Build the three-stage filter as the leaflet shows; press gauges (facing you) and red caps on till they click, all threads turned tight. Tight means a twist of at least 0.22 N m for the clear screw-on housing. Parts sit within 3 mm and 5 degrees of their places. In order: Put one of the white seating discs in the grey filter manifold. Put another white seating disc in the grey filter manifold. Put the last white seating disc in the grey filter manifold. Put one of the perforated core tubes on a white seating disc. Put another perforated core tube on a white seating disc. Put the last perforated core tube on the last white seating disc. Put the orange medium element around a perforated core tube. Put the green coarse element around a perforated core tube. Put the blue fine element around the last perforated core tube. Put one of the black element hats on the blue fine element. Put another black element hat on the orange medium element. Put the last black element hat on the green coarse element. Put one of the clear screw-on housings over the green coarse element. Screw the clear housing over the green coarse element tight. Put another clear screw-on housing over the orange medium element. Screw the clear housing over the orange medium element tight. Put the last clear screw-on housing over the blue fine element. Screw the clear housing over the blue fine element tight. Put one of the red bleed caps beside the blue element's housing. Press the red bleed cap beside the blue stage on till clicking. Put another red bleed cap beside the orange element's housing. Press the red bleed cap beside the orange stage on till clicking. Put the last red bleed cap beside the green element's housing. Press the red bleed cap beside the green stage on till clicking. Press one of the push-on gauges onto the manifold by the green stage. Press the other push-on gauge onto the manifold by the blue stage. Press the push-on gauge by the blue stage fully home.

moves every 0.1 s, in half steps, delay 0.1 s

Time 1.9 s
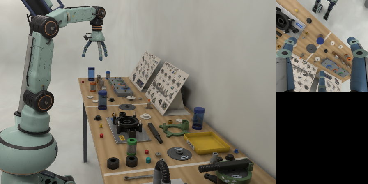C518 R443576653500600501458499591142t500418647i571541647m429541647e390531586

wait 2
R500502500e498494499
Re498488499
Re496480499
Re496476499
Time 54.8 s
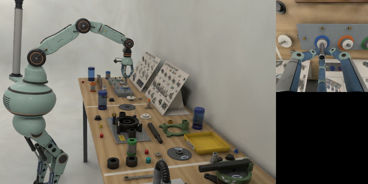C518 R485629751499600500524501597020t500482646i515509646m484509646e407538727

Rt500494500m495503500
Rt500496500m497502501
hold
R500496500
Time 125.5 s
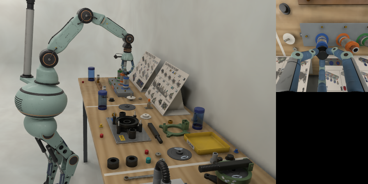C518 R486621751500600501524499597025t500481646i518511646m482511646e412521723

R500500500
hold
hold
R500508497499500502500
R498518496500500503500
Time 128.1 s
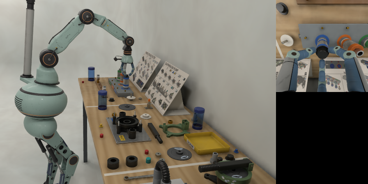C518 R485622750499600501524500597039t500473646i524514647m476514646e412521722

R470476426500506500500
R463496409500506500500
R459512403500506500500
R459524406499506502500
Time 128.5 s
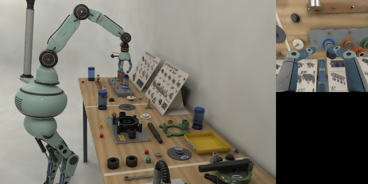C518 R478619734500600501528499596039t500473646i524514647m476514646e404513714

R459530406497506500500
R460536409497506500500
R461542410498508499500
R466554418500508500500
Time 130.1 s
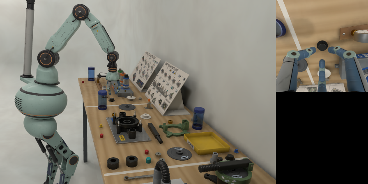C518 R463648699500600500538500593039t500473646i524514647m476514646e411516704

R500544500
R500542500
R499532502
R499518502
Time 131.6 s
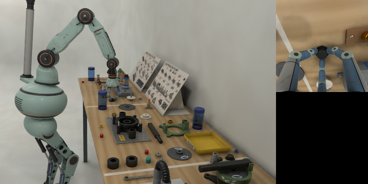C518 R464658699500600500538500593028t500479647i519511647m480512646e418522704

Rt500501499i497498498m502499499
Rt500505498i493496496m506496497
Rt500508496i489494494m510494495
Rt500509496i489494494m511494495
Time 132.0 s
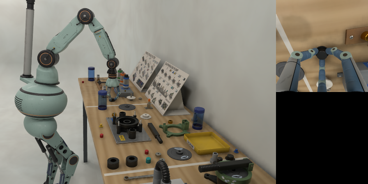C518 R464658699500600500538500593026t500480647i517510647m481511646e418522704

hold
Ri490494495
hold
hold
R500476500
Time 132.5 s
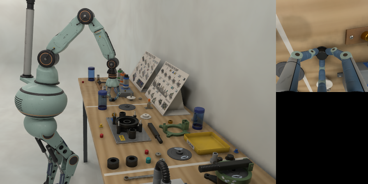C518 R464658699500600500538500593024t500481646i516510646m481511646e418522704

R499448502
R500424507500498500500
R502408514500496500500
R504404528500496500500
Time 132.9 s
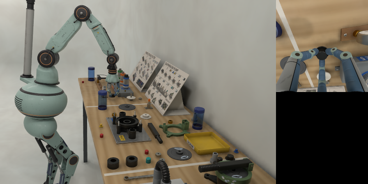C518 R464645700501600500537500593024t500481646i516510646m481511646e407514705

R508408543499496502500
R512420558500496503500
R515430571502496501500
R517442582500496500500
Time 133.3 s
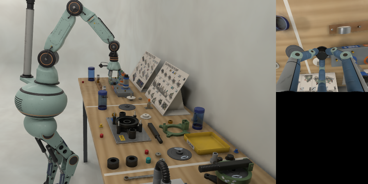C518 R465626711500600500534500594024t500481646i516510646m481511646e397508708

R517454589500496500500
R518468595502496501500
R518476597502494501500
R519482600
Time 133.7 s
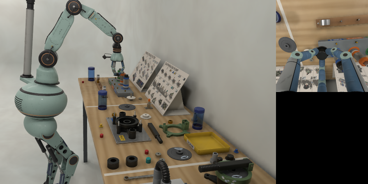C518 R469617730500600500531500595024t500481646i516510646m481511646e397510714

R520484601500496500500
R519486600500496500500
R519488600503496500500
R519492603503496500500
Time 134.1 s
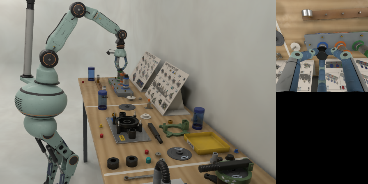C518 R473613753500600499528501596024t500481646i516510646m481511646e402514723

R520498599503496500500
R517510589501496498500
R514520572500496500500
R508528543
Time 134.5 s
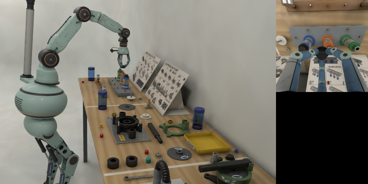C518 R477614773500600499525501597024t500481646i516510646m481511646e408523732

R503530517i491493496m511494495
R500524503
R500516500
R500510500
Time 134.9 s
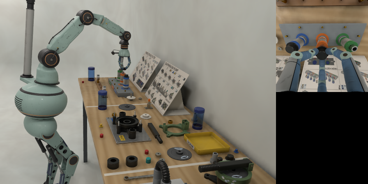C518 R478619777499600499525501597024t500481646i517509646m482511646e410525734

R500506500
hold
hold
hold
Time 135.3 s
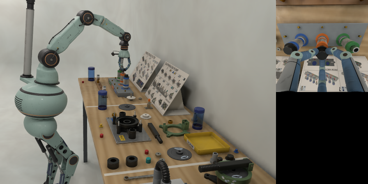C518 R478621777500600500525500597024t500481646i517509647m482511646e410525734

hold
Ri489495495m509493495
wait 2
R498510499503500500500
R497520498
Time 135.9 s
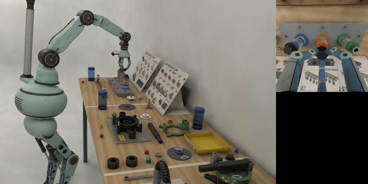C518 R478621777500600500525500597024t500481646i517510646m481511646e410525734

R498524499
R500524500
R500518500
R500512500
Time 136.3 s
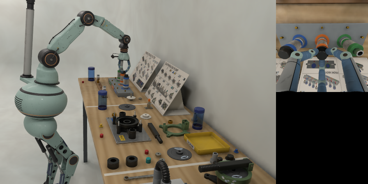C518 R478626777500600501525499597024t500481646i517510646m481511646e411526735

R500506500i491493495m510494495
R500504500
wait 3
R500502500t500504498i495497498m505497498
R500498500t500500501i499500500m501500500
Rt500498500i502501500m498501500
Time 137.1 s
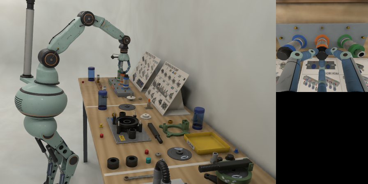C518 R477627777500600501525499597026t500480646i517510646m481511646e411526735

Rt500496500i504502500m497502500
Rt500494500i506503500m495503500
Rt500494500i506503500m495503500
Ri504502500m498501500
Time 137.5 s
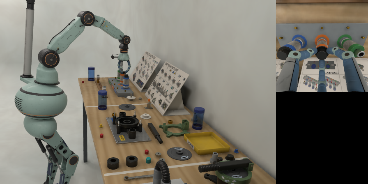C518 R478626777500600501525499597037t500474647i522513646m476513646e411526735

hold
R500496500
R500478500
R502458501500502500500
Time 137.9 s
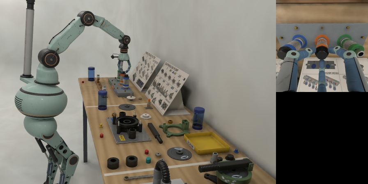C518 R478625777500600501525499597039t500472646i524514646m476514646e411526734

R505450511500514500500
R512456524500528500500
R519474539500534500500
R525492548500534500500
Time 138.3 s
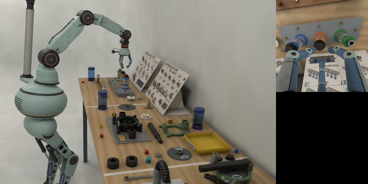C518 R480616782500600501541499591039t500472646i524514646m476514646e411526736

R527504552500534500500
R526510553500534500500
R525514550500534500500
R521512545501530498500
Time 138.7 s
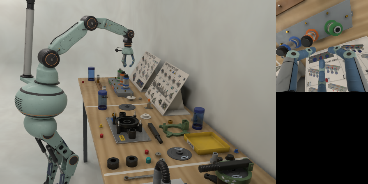C518 R486617793500600501563500578039t500472646i524514646m476514646e417537743

R513508527501518498500
hold
hold
hold
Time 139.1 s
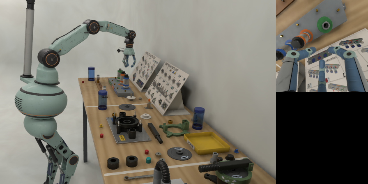C518 R487618796500600501569499572039t500472646i524514646m476514646e418541745

hold
B500499500
B499496499
B497493498
B496489497
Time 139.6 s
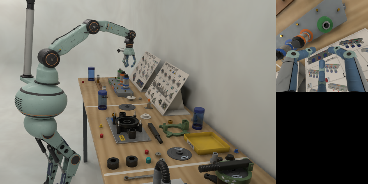C518 R487618796500600501569499572039t500472646i524514646m476514646e418540744

B495486496
B494484494
B493481493
B492478493
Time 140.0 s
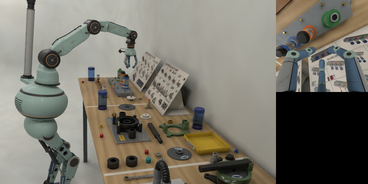C518 R492618787500600501570499571039t500472646i524514646m476514646e423540735

B491476493
B490474492
B489471491
B488469490
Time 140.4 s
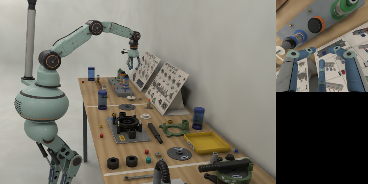C518 R499618773500600501572499570039t500472646i524514646m476514646e428540723

B487467489
B487466489
B487465489
B486463488
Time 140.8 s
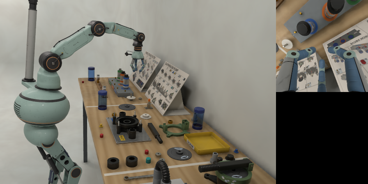C518 R507618754500600501574499567039t500472646i524514646m476514646e435540706

B486462487
B486461487
B485460488
B485461488
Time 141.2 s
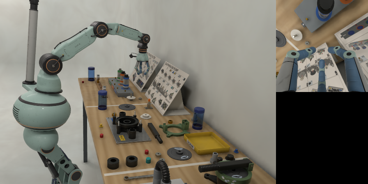C518 R515618735500600501576499565039t500472646i524514646m476514646e441540691

B485461487
B485462487
B485461488
B486462488
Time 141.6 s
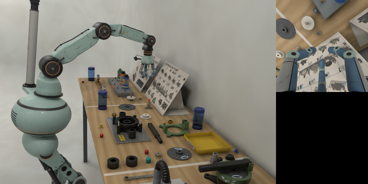C518 R524618710500600501579499561039t500472646i524514646m476514646e449540666

B486463488
B487465489
B488466489
B488468489
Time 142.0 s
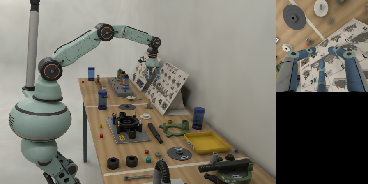C518 R531618688501600501581499559039t500472646i524514646m476514646e455540648

B488469490
B489471491
B490474492
B491476492
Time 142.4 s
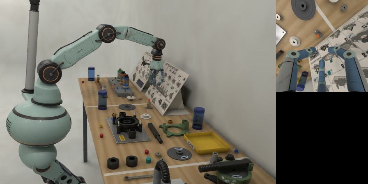C518 R537618670501600501583499556039t500472646i524514646m476514646e459540632

B492479493
B493481494
B494484495
B495487496
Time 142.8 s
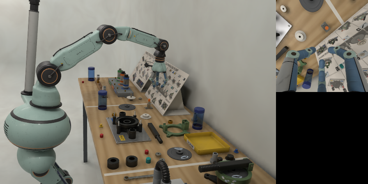C518 R540618657501600501584499554039t500472646i524514646m476514646e461540622

B496489497
B498492498
B499496498
B499498499
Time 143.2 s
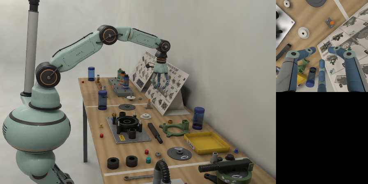C518 R541618652501600501584499554039t500472646i524514646m476514646e462540619

B500498499
B500496499
B500492498
B500489497
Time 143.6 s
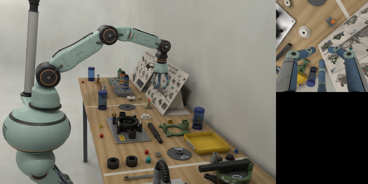C518 R542618651501600501585499553039t500472646i524514646m476514646e462540617

B501486496
B501483495
B500481494
B500478493
